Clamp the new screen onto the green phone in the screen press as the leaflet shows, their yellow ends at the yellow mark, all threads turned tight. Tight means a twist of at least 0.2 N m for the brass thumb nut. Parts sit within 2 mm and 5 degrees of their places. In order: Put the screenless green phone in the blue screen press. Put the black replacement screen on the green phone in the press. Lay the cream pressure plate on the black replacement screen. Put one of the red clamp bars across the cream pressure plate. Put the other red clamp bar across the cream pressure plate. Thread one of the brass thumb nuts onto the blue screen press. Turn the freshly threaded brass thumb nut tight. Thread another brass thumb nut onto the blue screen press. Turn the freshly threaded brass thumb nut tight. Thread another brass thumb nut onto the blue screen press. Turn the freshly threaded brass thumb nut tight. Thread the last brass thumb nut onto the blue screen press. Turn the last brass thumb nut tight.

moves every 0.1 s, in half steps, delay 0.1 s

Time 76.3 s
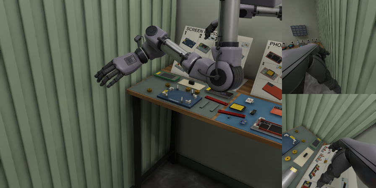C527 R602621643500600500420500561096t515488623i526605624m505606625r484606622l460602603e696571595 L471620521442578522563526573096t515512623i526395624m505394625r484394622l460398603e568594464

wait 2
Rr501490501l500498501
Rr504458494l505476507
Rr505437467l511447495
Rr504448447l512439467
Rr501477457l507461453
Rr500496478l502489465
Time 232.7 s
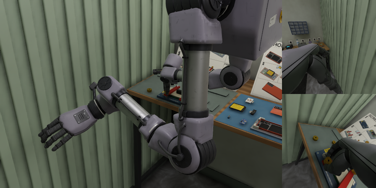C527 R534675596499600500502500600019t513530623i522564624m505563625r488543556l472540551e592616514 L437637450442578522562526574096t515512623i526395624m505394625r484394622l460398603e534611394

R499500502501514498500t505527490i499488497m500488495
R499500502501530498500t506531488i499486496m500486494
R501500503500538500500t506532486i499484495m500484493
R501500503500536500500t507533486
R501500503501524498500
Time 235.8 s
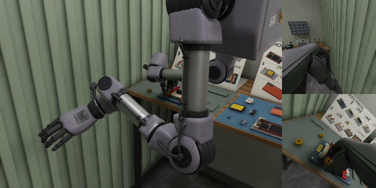C527 R534675596500600500559500581023t513527624i522565625m505565626r488543556l472540551e577613520 L437637450442578522562526574096t515512623i526395624m505394625r484394622l460398603e534611394

R500500500500484500500t502493500r500499505l501498505
R500500500500470500500t501496500r500499505l501497506
R502502501500446500500i500501500r500499505l500498505
R502502501500426500500m500501500r500499505l500500504
R503500499500418500500r500498504
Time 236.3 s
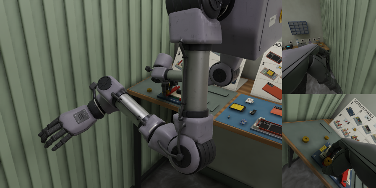C527 R534675596500600499533500594037t515521624i523573625m505572626r489541562l473537557e582614517 L437637450442578522563526574096t515512623i526395624m505394625r484394622l460398603e534611394

R501500498502414501500l500500502
R500500500501412503500i500501500
R500500500499414502500
R500498500499414502500
R500494500501420503500
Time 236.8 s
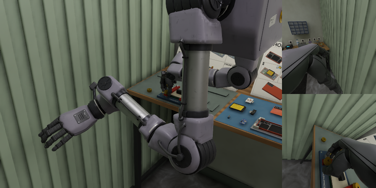C527 R535675596501600500464500593037t515521624i523573625m505573625r489540566l473537559e599616515 L437637450442579522563526574096t515512623i526395624m505394625r484394622l460398603e534611394

R499476502503446503500
R497458503506476507500
R491460505514488512500
R491474507522486515500
R488484513524482516500
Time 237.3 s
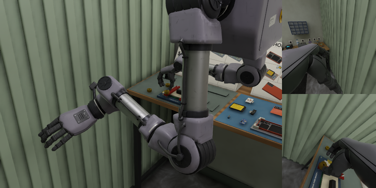C527 R533668597494599508429490570037t515521624i523574625m505573625r489540566l473537559e609615519 L437637450442578522563526574096t515512623i526395624m505394625r484394622l460398603e534611394

R484488517523478514500
R478492521520474510500
R473496524519472508500
R472498527516470502500
R471500529515468500500
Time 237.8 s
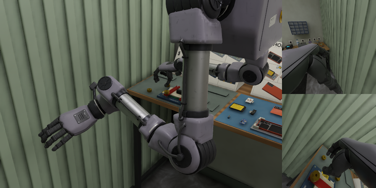C527 R527665603481595524417471548037t515521624i523574625m505573625r489540566l473537559e612614522 L437637450442578522562526574096t515512623i526395624m505394625r484394622l460398603e534611394

R470502531514468497500
R470506531512468496500
R472514527512470496500
R474518526510472496500
R479522520509478495500
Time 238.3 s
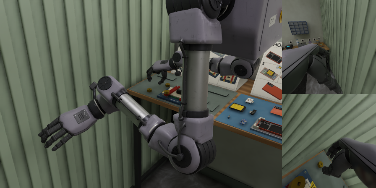C527 R519667611476593530407470519037t515521624i523574625m505573625r489540566l473537559e607613534 L437637450442578522562526574096t515512623i526395624m505394625r484394622l460398603e534611394

R485520515506484496500
R493516508503490497500
hold
R499502502500498500500
hold
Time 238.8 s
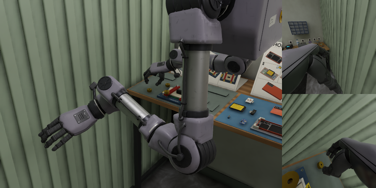C527 R516671614475592531404472508037t515521624i523574625m505573625r489540566l473537559e602611540 L437637450442578522562526574096t515512623i526395624m505394625r484394622l460398603e534611394

hold
hold
R497504503491500494500
R493510508486500488500
R488514514481500484500
R488518514477500482500
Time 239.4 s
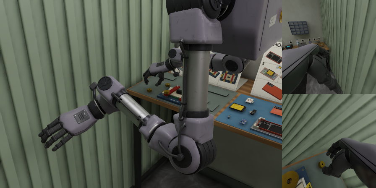C527 R516672614478594527404475509037t515521624i523574625m505573625r489540566l473537559e599610542 L437637450442579522562526574096t515512623i526395624m505394625r484394622l460398603e534611394

R488518514476502479500
R488518514476502479500
R488518514477500482500
R490516513481500484500
R495520507489500489500
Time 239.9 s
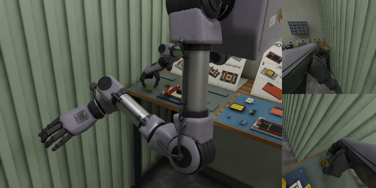C527 R513678617495600505401495513037t515521624i523574625m505573625r489540566l473537559e583604552 L437637450442578522562526574096t515512623i526395624m505394625r484394622l460398603e534611394

R498528499495500496500
R502528496
R499516502
hold
R500502500
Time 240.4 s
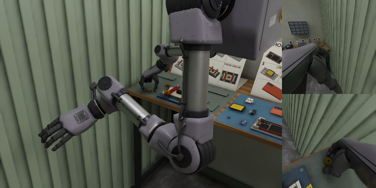C527 R513683618500600499401500513037t515521624i523574625m505573625r489540566l473537559e575599556 L437637450442578522562526574096t515512623i526395624m505394625r484394622l460398603e534611394

hold
Rt500503500i500498500m500496500
Rt500507500i499494500m500493500
Rt500510500i499491500m500495500
Rt500504500i499491500m500494499
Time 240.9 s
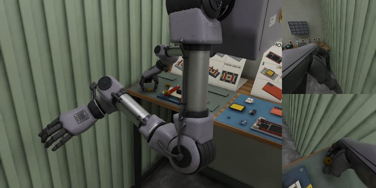C527 R513683618500600500401500513032t515523624i523572625m505570626r489540566l473537559e575599556 L437637450442578522562526574096t515512623i526395624m505394625r484394622l460398603e534611394

Rt500503500i500496500m500495500
Rt501500500i500501500m500499500
Rt501508498i500499499m500498499r500500499l500500499
Rt501514496i500495498m500496497r500500497l500500497
Rt500509497i500497499m500497498
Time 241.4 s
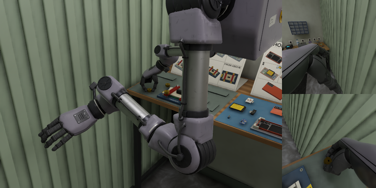C527 R513683618500600500401500513022t515528624i522566625m505565625r489540565l473537559e575599556 L437637450442578522562526574096t515512623i526395624m505394625r484394622l460398603e534611394

Rt500508498i500496499m500496498r500500497
Rt501508498i500495499m500495499r500500497l500500498
Rl500500498
Rt501509498r500500497l500500498
R500486500t501510498m500495498r500501497l500500498
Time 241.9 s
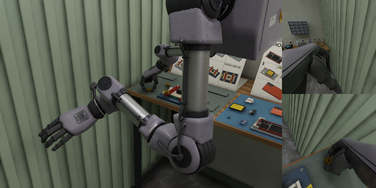C527 R513683618500600500401500513020t515530624i522565625m505565625r489540561l473537555e575599556 L437637450442578522562526574096t515512623i526395624m505394625r484394622l460398603e534611394

R500462500
R508440501i500495499m500494498r500501498l500501498
R523426501t501511497i500494499r500501498
R550434499t501513496i499493498
R581466497t502514496i499492498m500493497r500501499l500501499
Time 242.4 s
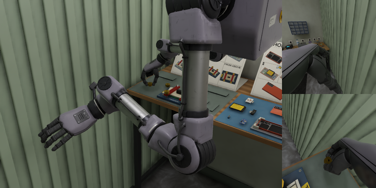C527 R515672618500600500401500513020t515530624i522565625m505565625r488541557l473538553e584603554 L437637450442578522563526574096t515512623i526395624m505394625r484394622l460398603e534611394

R601490496t502515495m500492497r500502499
R607500496l500501499
R600500498l500501499
R590502498
R574508498500500500500
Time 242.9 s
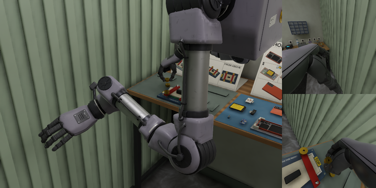C527 R539667617500600500401500513019t515531624i522565625m505565625r488543555l472539551e611604553 L437637450442579522563526574096t515512623i526395624m505394625r484394622l460398603e534611394

R548518498
R524518499
R511512500
hold
R502502501
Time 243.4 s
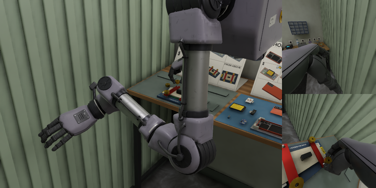C527 R551671617500600500401500513019t515531624i522565625m505565625r488543555l472540551e622601554 L437637450442578522563526574096t515512623i526395624m505394625r484394622l460398603e534611394

R500500500
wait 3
R500502500
R500504500
R500506500
R500508500
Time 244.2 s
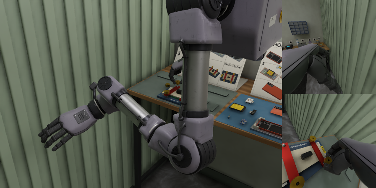C527 R551671617500600500401500513019t515531624i522565625m505565625r488543555l472540551e622602554 L437637450442578522562526574096t515512623i526395624m505394625r484394622l460398603e534611394

R500510500
R498512499
R500512500
R500510500
R500500500
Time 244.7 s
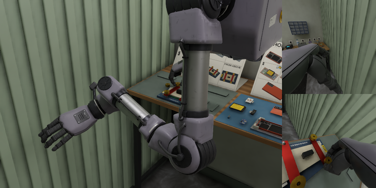C527 R551674617500600500401500513019t515530624i522565625m505564625r488543555l472540551e620602553 L437637450442578522562526574096t515512623i526395624m505394625r484394622l460398603e534611394

hold
R500500500
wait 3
R500500500499514502500
R500500500499532502500t501516495
R500500500500562500500i499492497
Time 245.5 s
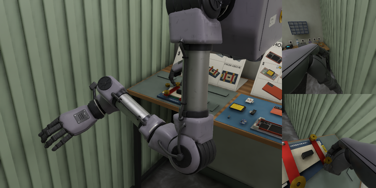C527 R551674617500600500401500516019t515530624i522564625m505564625r488543555l472540551e621603552 L437637450442578522562526574096t515512623i526395624m505394625r484394622l460398603e534611394

R498502499499588497500
R498502499501600498500
R497500501501602498500
R497500501503604499500t502518495i499491498m500491497
R497500501503604499500t502519494m500491496
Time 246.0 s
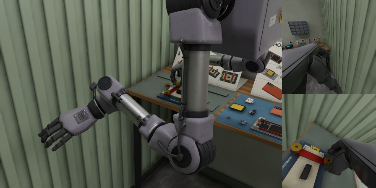C527 R550674616500600499439501579019t514530624i522564624m505564625r488543555l472540551e617610537 L437637450442578522562526574096t515512623i526395624m505394625r484394622l460398603e534611394

R497500501501602498500
R499502502501602498500t503518494
R499502502501604498500t503517495i499492498m500492497
R499500502499606497500
R499500502499604497500t503516496i499493498
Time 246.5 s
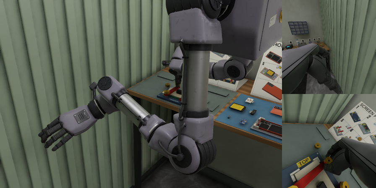C527 R550674617498600500529501596019t514530624i522564625m505564625r488543555l472540551e597613532 L437637450442578522562526574096t515512623i526395624m505394625r484394622l460398603e534611394

R499500502499606497500t503515496m500493498
R501500503499602497500
R501502503497604497500t503511497i500495498m500495498
R501500503496602498500t501504499i500499499m500498499
R499500502498596499500t500499500i500501500m500501500
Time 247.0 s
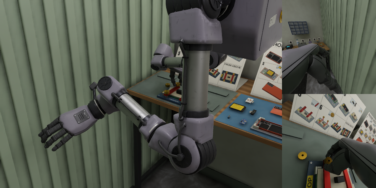C527 R550674617499600501594501533019t514530624i522563625m505564625r488543555l472540551e573605545 L437637450442578522562526574096t515512623i526395624m505394625r484394622l460398603e534611394

R500500500498562499500
Ri500501501
R502500496496492498500t500499500i500501500m500500499
R502500494498472499500t500497500i500503500m500502499
R502500496500438500500t501493500i501506500m500506500r500499503l500499502
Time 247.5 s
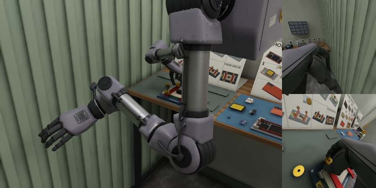C527 R550674618500600501599500489023t513528624i522566625m505567625r488543555l472540551e563594555 L437637450442578522562526574096t515512623i526395624m505394625r484394622l460398603e534611394

R502502496500406500500r500499505l500498505
R502502496500390500500t501496500m500503500r500499505l501498506
R501500498500388500500r500499505l500499505
R502500501500386500500r500499505l500500504
R502500501501384503500r500499504
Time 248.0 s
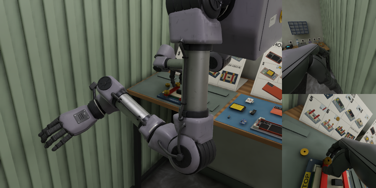C527 R550674617500600499576500565035t514522624i523572625m505572625r488542561l473538557e582610538 L437637450442579522563526574096t515512623i526395624m505394625r484394622l460398603e534611394

R500500500501386503500m500500501r500499503
R500500500501384503500r500499502
R502500501501384503500t501500500
R502498501501386503500
R501498503501390503500
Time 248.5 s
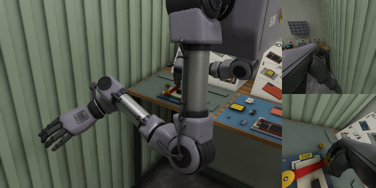C527 R551674617501600499483501598035t515521624i523572625m505572626r489540566l473538559e608613532 L437637450442579522563526574096t515512623i526395624m505394625r484394622l460398603e534611394

R499498502501392503500
R501498503499396502500
R501498503497396501500
R500498504497394501500
R498498504498394504500
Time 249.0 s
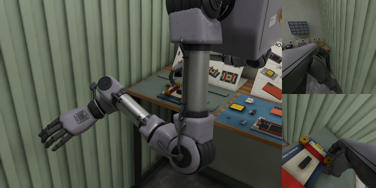C527 R551675617502600500409502541035t515521624i523572625m505572626r489540566l473538559e621605547 L437637450442579522563526574096t515512623i526395624m505394625r484394622l460398603e534611394

R498496504497392503500t500503500i500497500m500496500
R498496504497388501500t500505500i500495500m500494500
R497494501497406503500m500494500
R496494498497448503500t500504500i500495500m500494500
R501498498t500504500i500495500
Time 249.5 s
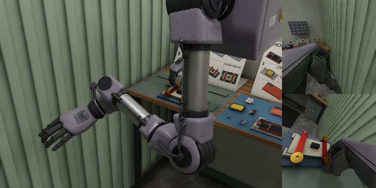C527 R551674617500600501413500451027t515525624i522568625m505567626r489540566l473538559e604597565 L437637450442578522562526574096t515512623i526395624m505394625r484394622l460398603e534611394

Rt500504500
Rt500502500i500498500m500498499
R500500500500506500500t501509497i500495498m500494497r500500498l500500499
R500500500500520500500t501516495i499492497m500491496r500500497l500500497
R502500501500546500500m500492497
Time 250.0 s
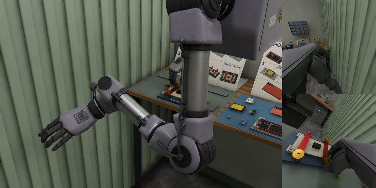C527 R551674617500600500416500446021t515528624i522565626m505563625r489540566l473538559e601597566 L437637450442578522562526574096t515512623i526395624m505394625r484394622l460398603e534611394

R502500501500578500500t502517495i499491498m500492497r500500497
R502500501500600500500t502517495m500491497r500500497l500500498
R500500500500606500500l500500498
R500500500500604500500t502515496m500491497r500500497l500500498
R500500500502604501500t501513496i499492497m500493497l500501498
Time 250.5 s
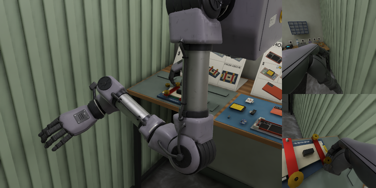C527 R551674617501600499401501513019t515530624i522564626m505562625r489540561l473538555e619602554 L437637450442579522563526574096t515512623i526395624m505394625r484394622l460398603e534611394

R500500500502606501500t501512497i499493498r500501497l500501498
R498500499502604501500t501511497i500494498m500494498l500501498
R498500499503606499500t501510497m500495498r500501498l500501498
R498500499503610499500r500501498
R498500499501614498500l500501499
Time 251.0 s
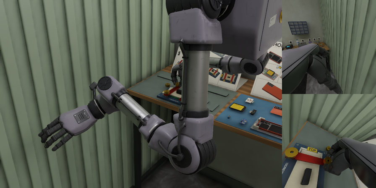C527 R551674617499600498453501588019t515529624i522564625m505562625r488541557l472539552e615611535 L437637450442578522562526574096t515512623i526395624m505394625r484394622l460398603e534611394

R499500502502616496500
R497500501502616496500t502513497i499493498m500494498r500501500
R497500501501616498500t502514496m500494498
R499500502499616497500t502515496m500493498
R497500501499614497500
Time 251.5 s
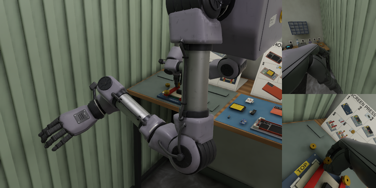C527 R551674617498600500552501586019t515528624i522564625m505562625r488543556l472540551e591612534 L437637450442578522562526574096t515512623i526395624m505394625r484394622l460398603e534611394

R497498501499614497500t502512497i500495499m500495498
R500498500499610497500t501504499i500498499m500498499
R499498502497604497500t501500500i500501500m500500499
R499498502496574498500t501499500m500501500
R498496499498534499500t501499500i500501500
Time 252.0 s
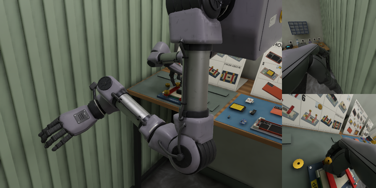C527 R551674617499600501600501503021t514528624i522564625m505563625r488543556l472540551e567598552 L437637450442578522562526574096t515512623i526395624m505394625r484394622l460398603e534611394

R499500497498498499500t500499500i500501500m500499500
R499500497498476499500t500497500i500503500m500501500
R498500499500444500500t500494500i501506500m500507499r500499502l500499502
R501502498500412500500t500495500m500509499r500498506l500499504
R503502497500394500500t500498500r500497507l500499504
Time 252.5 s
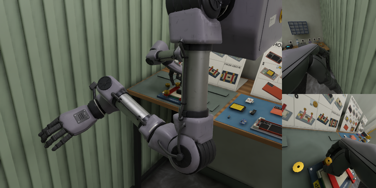C527 R550674617500600500600500501026t514525624i522567625m505566626r488543556l472540551e567599551 L437637450442578522562526574096t515512623i526395624m505394625r484394622l460398603e534611394

R503500499500386500500m500502500r500498506l500499505
R500500500502384501500r500499504l500499504
R500500500502388501500r500500503l500499504
R500500500502386501500
R502500501501384503500
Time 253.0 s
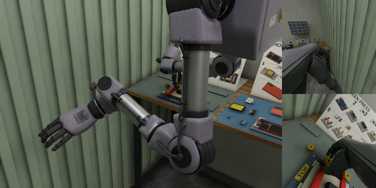C527 R550674617500600499547501588035t515522624i523571625m505573625r489540565l473538558e591613534 L437637450442579522563526574096t515512623i526395624m505394625r484394622l460398603e534611394

R503500499501384503500
R502498501501386503500
R500498500499390502500
R501498503499394502500
R501500503498394504500
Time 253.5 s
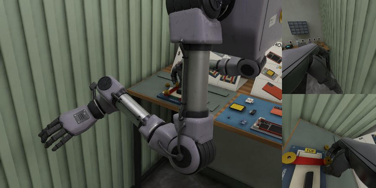C527 R551674617501600500449501586035t515522624i523571625m505573625r489540566l473538560e615611535 L437637450442579522563526574096t515512623i526395624m505394625r484394622l460398603e534611394

R501500503498396504500
R501498503499398502500
R499498502499392502500
R498496504497392501500t500502500i500499500m500499500
R498496504497388501500t500504500i500496500m500495500
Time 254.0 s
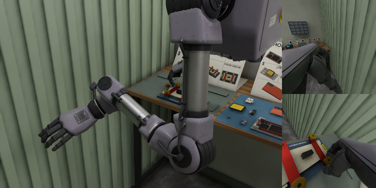C527 R551675617501600501400501508035t515522624i523571625m505573625r489540566l473538560e619602554 L437637450442578522563526574096t515512623i526395624m505394625r484394622l460398603e534611394

R497496501497400503500m500492500
R496496498497442503500t500504500i500496500m500496500
Rt500503500i500496500m500496500
Rt500503500i500496500m500497500
R500498500498500499500t500503500i500496500
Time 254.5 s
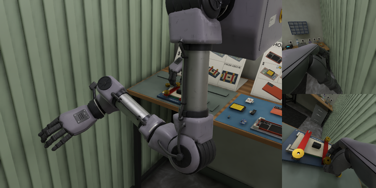C527 R551674617499600500417500445024t515527624i522567625m505566625r489540566l473538560e601597566 L437637450442578522562526574096t515512623i526395624m505394625r484394622l460398603e534611394

R500498500i500499500m500499500
Rt501508498i500497499m500498499r500501498l500500498
R500500500500504500500t502514496i500494498m500495498r500500497
R500500500500516500500l500500497
R500500500500538500500t501514496i499492498m500494498r500500497
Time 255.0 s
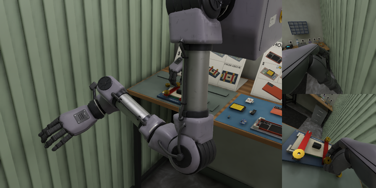C527 R551674617500600500417500445021t515529624i522565625m505564625r489540565l473538559e601597566 L437637450442578522562526574096t515512623i526395624m505394625r484394622l460398603e534611394

R500500500501574498500m500494498r500500497l500500498
R500500500501600498500l500500498
R500500500500606500500t502515496i499491498m500494498r500500497l500500498
R500502500501604503500t502517495i499490497m500492497l500500498
R500500500501602503500t503518494r500501497l500501498
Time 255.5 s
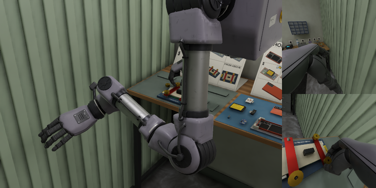C527 R551674617501600499401502510019t514530624i522565625m505563625r489540560l473538555e619602554 L437637450442579522563526574096t515512623i526395624m505394625r484394622l460398603e534611394

R498500499502604501500t502516495i499491497m500493497l500501498
R498500499503606499500i499492498m500494498r500501498l500501498
R497500501503606499500t502515496r500501499l500501498
R497502501501610498500r500501499
R497500501502614496500t503514496r500502499l500501499
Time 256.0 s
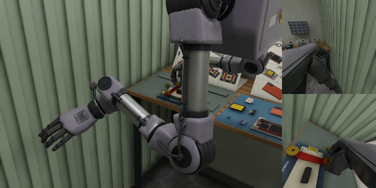C527 R551674617499600499449501586019t514530624i522565625m505563625r488542557l472539552e616611536 L437637450442578522562526574096t515512623i526395624m505394625r484394622l460398603e534611394

R499500502502614496500t503513496i499493498m500495498
R499500502502614496500
R499500502500612496500i500494498
R497500501500614496500
R499500502499614497500t502515496
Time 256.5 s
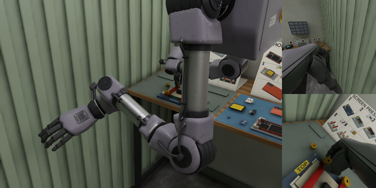C527 R551674617498600499539501592019t515529624i522564625m505563625r488543556l472540551e592613533 L437637450442578522562526574096t515512623i526395624m505394625r484394622l460398603e534611394

R499500502499616497500t502514496
R499498502497614497500t501506499i500497500m500498500
R499498502497608497500t501500500i500501500m500499500
R500498500497582497500t501499500m500500499
R500498500499542497500t501499500i500501500m500500499
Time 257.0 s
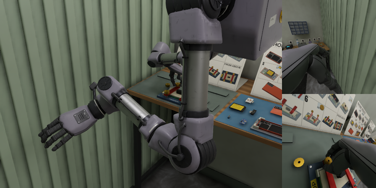C527 R550674617499600500599501515020t513529624i522564625m505564625r488543556l472540551e567599551 L437637450442578522562526574096t515512623i526395624m505394625r484394622l460398603e534611394

R499498497498504499500t501499500i500501500m500500499
R499498497498480499500t501498500i500502500m500501500
R501500498498450499500t501494500i501505500m500506500r500499502l500499501
R501502498498416499500t501495500i500505500m500507500r500499505l500499504
R502502496500394500500t500497500m500506500r500499505l500499504
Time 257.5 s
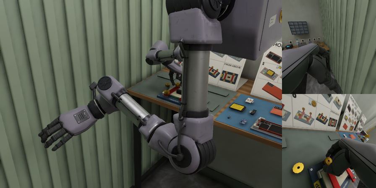C527 R550674618500600500600500505027t515525624i522567625m505567625r488543556l472540551e567598552 L437637450442578522562526574096t515512623i526395624m505394625r484394622l460398603e534611394

R501500498500386500500i500502500m500502500r500499505l500499505
R501500498502386501500r500499505l500499504
R500500500502388501500r500499504l500499504
R503502499502386501500r500499503
R502500501501384503500r500499502
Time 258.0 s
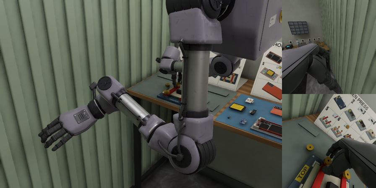C527 R550674617500600499551501586035t515522624i523572625m505572625r489541564l473538558e590612534 L437637450442579522563526574096t515512623i526395624m505394625r484394622l460398603e534611394

R502500501499384502500m500500501
R499498502499386502500
R499498502501386503500
R502500501501390503500
R502500501499396502500
